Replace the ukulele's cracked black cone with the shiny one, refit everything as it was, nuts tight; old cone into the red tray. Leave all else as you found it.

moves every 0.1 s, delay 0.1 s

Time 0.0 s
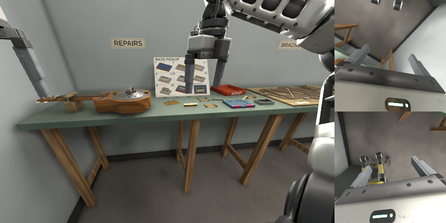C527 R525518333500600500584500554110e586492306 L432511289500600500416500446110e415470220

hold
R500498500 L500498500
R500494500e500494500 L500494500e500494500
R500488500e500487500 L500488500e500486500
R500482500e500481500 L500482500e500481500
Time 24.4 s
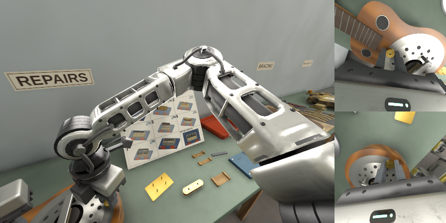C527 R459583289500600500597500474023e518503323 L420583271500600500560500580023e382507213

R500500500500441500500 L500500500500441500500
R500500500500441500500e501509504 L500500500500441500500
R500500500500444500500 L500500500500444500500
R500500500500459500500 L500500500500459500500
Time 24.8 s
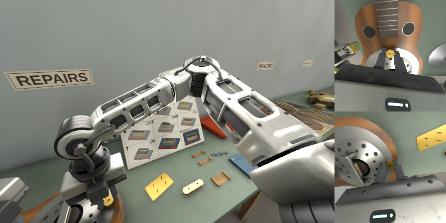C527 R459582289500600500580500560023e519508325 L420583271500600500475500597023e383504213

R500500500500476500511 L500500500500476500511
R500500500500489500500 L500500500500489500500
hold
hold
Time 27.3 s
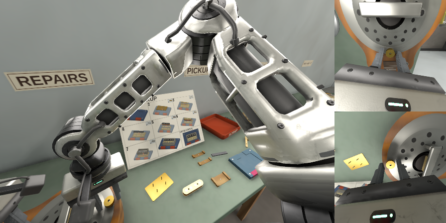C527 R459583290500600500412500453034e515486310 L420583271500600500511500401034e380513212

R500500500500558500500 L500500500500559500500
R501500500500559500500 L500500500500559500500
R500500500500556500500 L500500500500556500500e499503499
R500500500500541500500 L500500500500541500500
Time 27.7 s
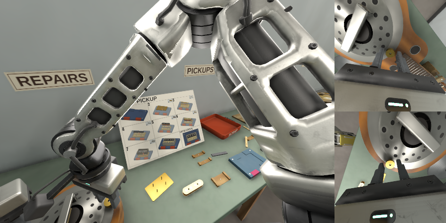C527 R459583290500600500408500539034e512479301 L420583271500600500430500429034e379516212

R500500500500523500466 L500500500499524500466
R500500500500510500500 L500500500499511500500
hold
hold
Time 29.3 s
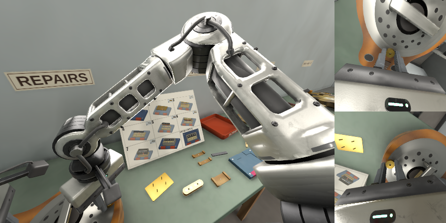C527 R459583289500600500464500407024e516491314 L420583271500600500573500432023e380512212

R501500500500441500500e503514510 L500500500500441500500
R501500500500441499500 L500500500500441500500
R501500500500441499500 L500500500500441500500e503493501
R501500501500441500500 L500500500500441500500
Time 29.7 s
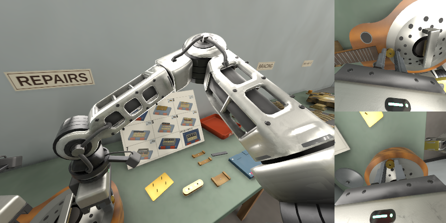C527 R459582289500600500551500414024e518497319 L420582271500600500599500515023e381510213

R501500501500441500500e502512507 L500500500500441500500
R501500501500442499500 L500500500500441500500
R500500501500442500500 L500500500500441500500e503492501
R500500501500441500500 L500500500500441500500
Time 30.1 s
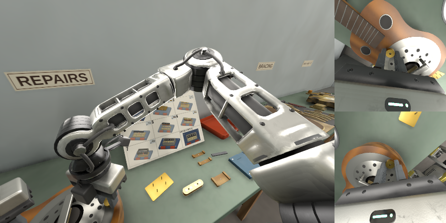C527 R459582289500600500599500485024e519503323 L420582271500600500550500586023e382507213

R500500501501441500500 L500500500500442500500
R500500501500441500500e500508503 L500500500500442500500e504492500
R500500501500444500500 L500500500500444500500
R500500500501459500500 L500500500500459500500
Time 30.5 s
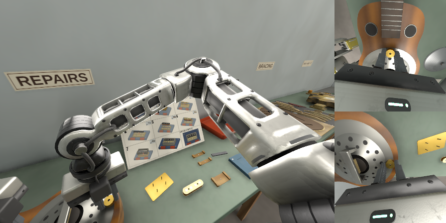C527 R459582289500600500573500568024e519508325 L420582271500600500465500594023e383504213

R500500500501476500500 L500500500500476500500
R500498500500489500500 L500498500500489500500
R500496500 L501495500
hold
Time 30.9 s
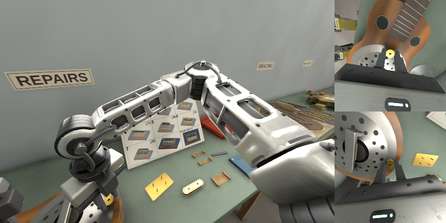C527 R460582289500600500548500588024e520510326 L420582271500600500437500577023e384502213

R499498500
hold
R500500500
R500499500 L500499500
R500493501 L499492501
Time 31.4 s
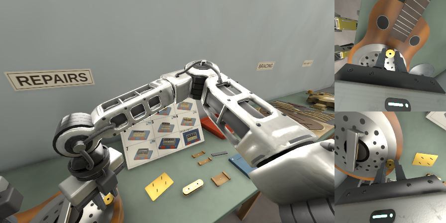C527 R459581289500600500548500588024e520510326 L420581271500600500437500578023e384502213

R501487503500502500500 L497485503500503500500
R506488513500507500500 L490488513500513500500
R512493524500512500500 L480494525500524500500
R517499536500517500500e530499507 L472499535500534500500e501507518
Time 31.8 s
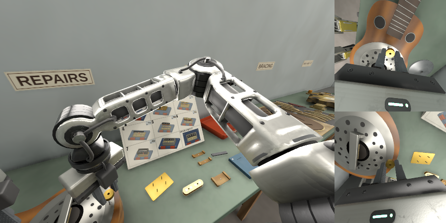C527 R460577292500600500552500585025e523508327 L418577273500600500444500583024e384501213

R520503543500520500500e533501507 L468502540500540500500
R520508542500520500500 L467506540500542500500
R518516537500518499500 L470512538501539500500
R511531524500512499500 L478527527501527501500
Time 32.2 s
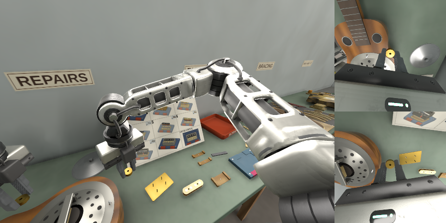C527 R468578309499600500574501567024e537509330 L404577290501600499497501600023e385506222

R505542511500505500500 L488541515501515501500
R501545503 L495548505
R500540501e493517503 L499545501501502500500
R500527500501500500500e493509501 L500532500
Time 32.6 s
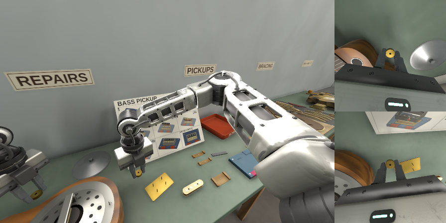C527 R472595316500600500581500559024e539518332 L398593297500600500524500597023e385516230

R500515500 L500518500
R500507500 L500507500
R500502500500500500510 L500502500500500500511
R500501500 L500501500
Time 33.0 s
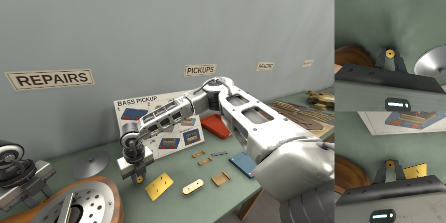C527 R472603316500600501581500559024e537521333 L398603298500600500525500597023e385521232

hold
hold
R500498500 L500499499
R500493500500502500500 L500493499
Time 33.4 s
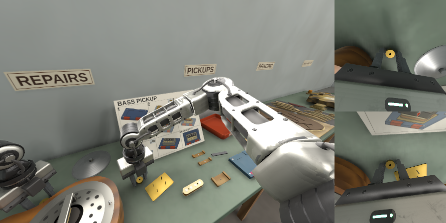C527 R472603316500600500581500559034e536522333 L398603298500600500525500597034e385521232

R500485500500503500500 L500484500
R500477499500504500500 L500470501
R500471499500505500500 L500459500e502479494
R500469500500505500500 L502453499500501500500e503476493
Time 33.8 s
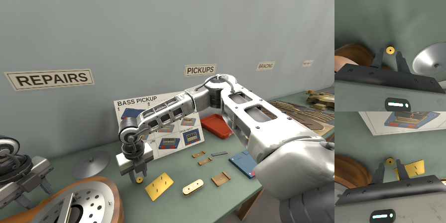C527 R472597316500600501583499555034e538519332 L398596297500600500525500597034e385517230

R500469500500506500500 L506453498500503500500
R500470500499506500500 L517460493500510500500
R500470500499505500500 L529470487499517500503
R500475500500504500500 L538484484499523500500
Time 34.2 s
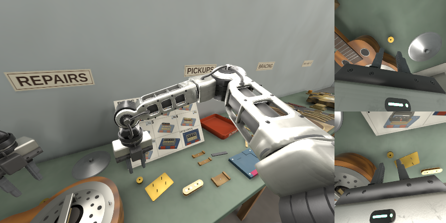C527 R472583316500600500588500548034e540512331 L402576296500600501532499595034e386508226

R500482500500503500500 L543495482500527500500
R500491500500502500500 L545499481500527500500
R500497500 L546500481500527500500
L545500482500527500500e507493508
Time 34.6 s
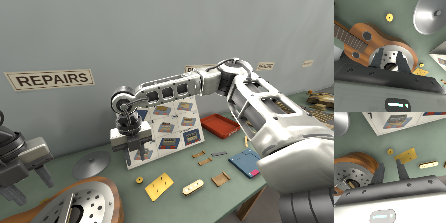C527 R472575316500600500590500543034e542509330 L420572288500600500565500576037e387505225

L541500483499525499503e508493510
L531500487499518499500
L519501492500512499500
L509501496
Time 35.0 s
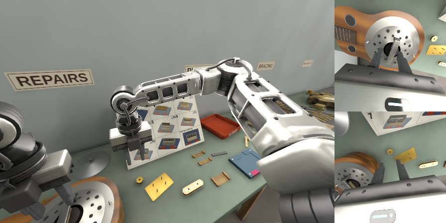C527 R472575316500600500590500543034e542509330 L437572281500600500588500548040e390502229

L503500499500501500500
L500500500
hold
hold
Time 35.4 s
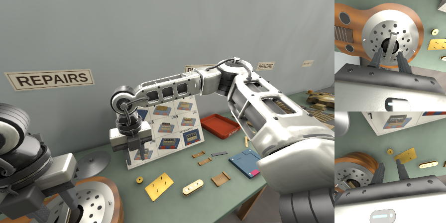C527 R472575316500600500590500543034e542509330 L440572280500600500590500543040e390502230

L500506500
L500512501
L500515500
L500513500
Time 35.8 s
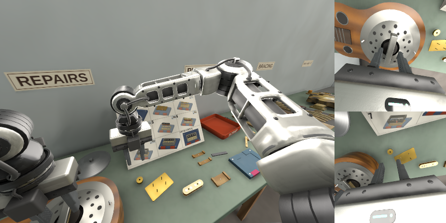C527 R472575316500600500590500543034e542509330 L440575280500600500590500543040e390503231

L500508500
L500504500
hold
hold
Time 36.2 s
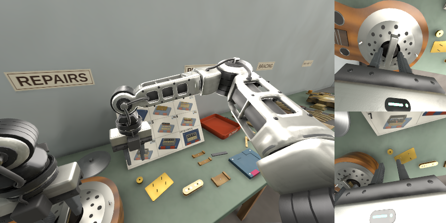C527 R472575316500600500590500543034e542509330 L440579280500600500590500543040e389505232

L500499500500500500460
hold
hold
hold
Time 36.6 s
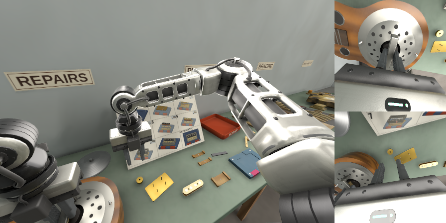C527 R472575316500600500590500543034e542509330 L440579280500600500590500543017e390505232

hold
L500494500
L500487500
L499476500
L497469499
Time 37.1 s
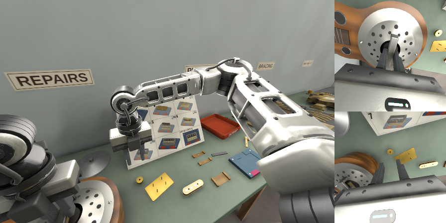C527 R472575316500600500590500543034e542509330 L440576280500600500590500543017e390504231

L487475494
R499500499500500500503 L475485488
R494500493 L463493482e485505464
R488500486500500500506e484494497 L455498479e483510457
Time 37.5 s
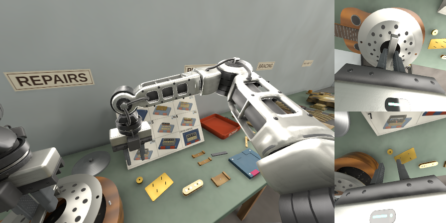C527 R472575316500600500590500543037e541509330 L434566277500600500590500543017e387501223

R480500478 L452500477e485514455
R473500471500500500505 L451500477e488516456
R470501467500500500500 L451500477e491518457
R470501466500500500506 L451500477e495517460
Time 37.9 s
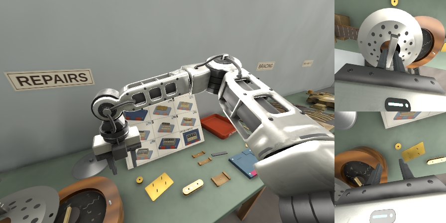C527 R463575307500600500590500543048e531507328 L413565268500600500590500543017e381507203

R471500467 L453499478
R471500467500500500506 L456499479
R471501467 L466499484
R471500468 L478500490
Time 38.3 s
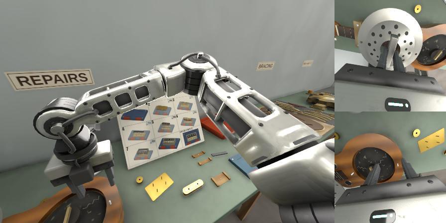C527 R450575292500600500590500543060e514506322 L392565258500600500590500543017e379515187

R478500476 L490500496
R485501484
R493500492
R498500497500500501503
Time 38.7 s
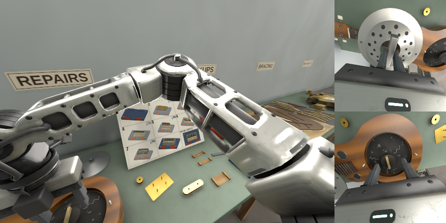C527 R440576281501600500590499543060e502507315 L386565255500600500590500543017e379517183

hold
hold
R500500501
hold
hold
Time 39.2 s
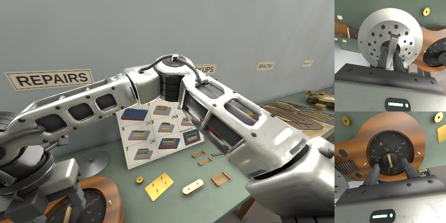C527 R440576280500600500590500543063e501507315 L387565255500600500590500543017e379517183

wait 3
R500505500
R500510500
R500513500
R500513500500501500500e497503499
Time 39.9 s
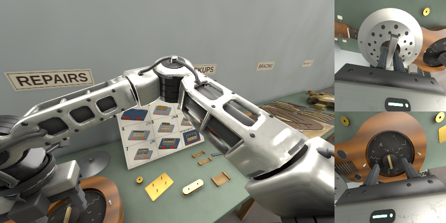C527 R440578280500600500590500543063e501508315 L387565255500600500590500543017e379517183

R500513500
R500511500
R500507500
hold
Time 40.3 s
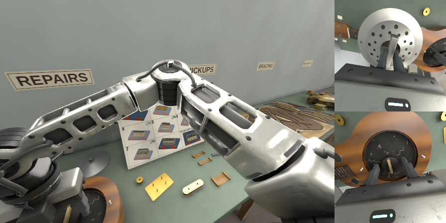C527 R440583280500600500590500543063e500510315 L387565255500600500590500543017e379517183

hold
R500500500500500500460
R500500500500500500460
R500500500500500500460
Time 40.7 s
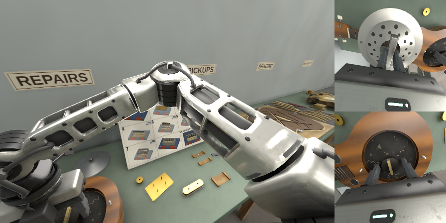C527 R440584280500600500590500543045e500510315 L387565255500600500590500543017e379517183

R500500500500500500490
R500500500500500499490
R500500500502500496490
R500501500504500493500
R500502500504500491500
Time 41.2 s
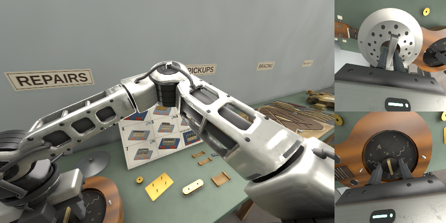C527 R439584280502600501590498543045e499510314 L387565255500600500590500543017e379517183

R500502500503500493500
R500503500500500501500
R500503500496500509500
R501503501494500513500
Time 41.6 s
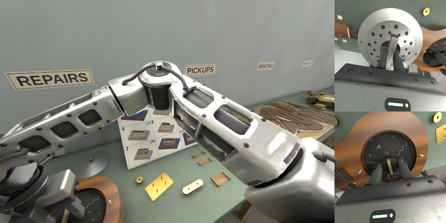C527 R439583280509599505590490542045e495510311 L387565255500600500590500543017e379517184

R501502501493500514500
R501501501494500512500
R501501500495500509500
R501501500497500505500
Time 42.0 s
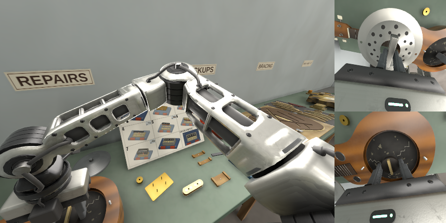C527 R439583280489599495590512542045e505511319 L387565255500600500590500543017e379517183

R501499500
R500497500502500496500
R499495500504500492500
R499495499505500490500
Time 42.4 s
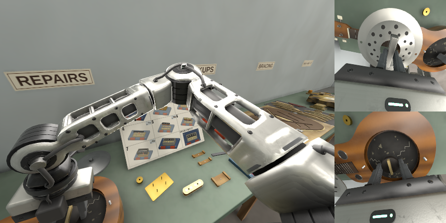C527 R440582280487599494590514542045e507511320 L387565255500600500590500543017e379517183

R500495499504500491500
R500497500503500495500
R500499501501500498500
hold
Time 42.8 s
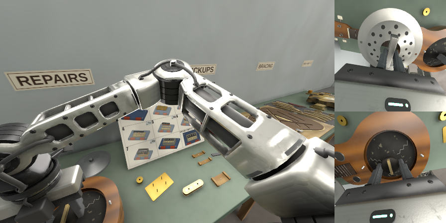C527 R440581280499600500591501542045e501509315 L387565255500600500590500543017e379517183

R500500500
hold
hold
R502493500
R506487500e506489500
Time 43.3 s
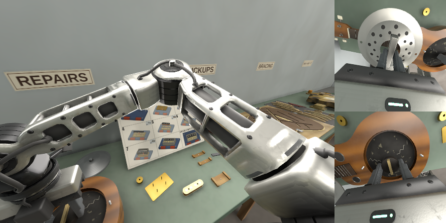C527 R440581280500600500591500542045e501509315 L387565255500600500590500543017e379517183

R519490500
R534497501
R545500502
R550501501500500499500
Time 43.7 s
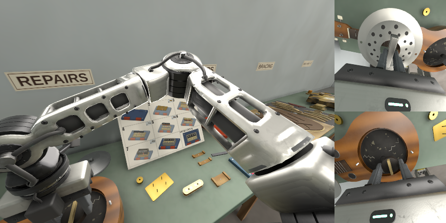C527 R448577280499600500591501542045e507505318 L387566255500600500590500543017e379517183

R552502500
R552503501e539493511
R549508501
R543516501
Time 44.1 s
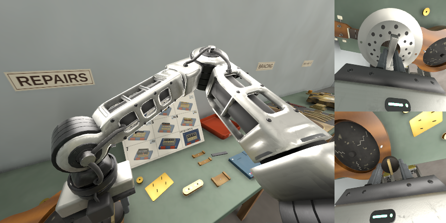C527 R470578281499600500591500543045e524502324 L387566255500600500590500543017e379517183

R528530501
R513542500
R504546500
R501542500e484522503
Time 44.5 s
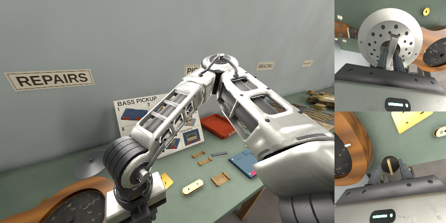C527 R483591281500600500591500542045e530508328 L387565255500600500590500544017e379517183

R500529500
R500516500
R500507500
R500502500500500500517
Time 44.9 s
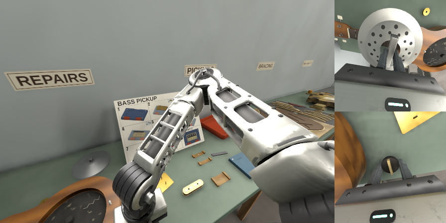C527 R483604281500600500590500543045e525515329 L387565255500600500590500543017e379517183

hold
hold
hold
R500499500
R500493500
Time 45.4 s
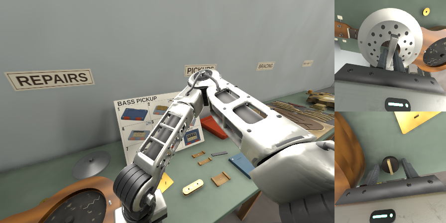C527 R483605281500600500590500543062e525516329 L387565255500600500590500543017e379517183

R500484500
R500470500
R500459500
R500454500
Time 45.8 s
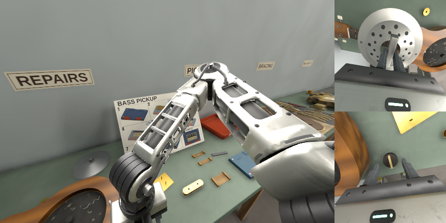C527 R483595281500600500591500542062e528511329 L387565255500600500590500543017e379517183

R496454500501501501495e513472491
R484463500505503502500
R471476500509505503493
R459490500512507504500
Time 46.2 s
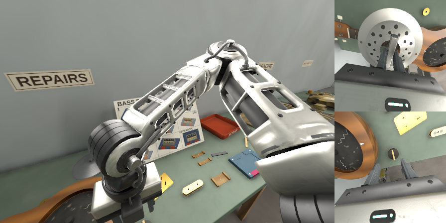C527 R479577281498600505592500540050e532500325 L387565255500600500590500543017e379517183

R452499501514509505492
R450502501515509505500
R450502500515509505494e451492465
R452502501515509505500
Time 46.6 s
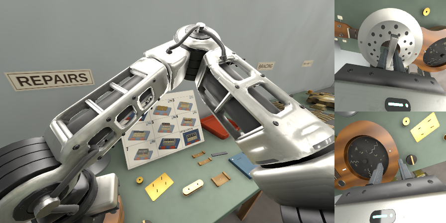C527 R458576281493596527596499527036e512494314 L387566255500600500590500543017e379517183

R455502501514508504497
R466501501511506503500
R479501500507503502500
R490501501504501501500
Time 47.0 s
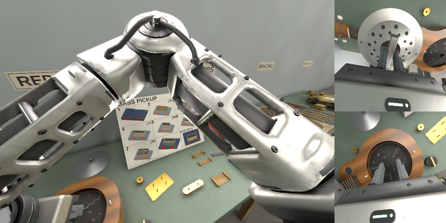C527 R441577281493589545599499517033e494494300 L387565255500600500590500543017e379517183

hold
hold
hold
hold
R500506500
